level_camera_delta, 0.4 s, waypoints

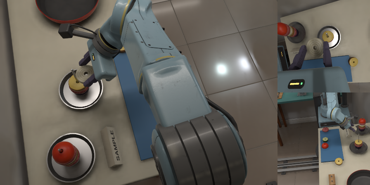R -124 596 306, -62 77 -17, -27 0 96, 48. Camera 778, 2 93 36, 100 -2 0

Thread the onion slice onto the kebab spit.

R460505520500500500496
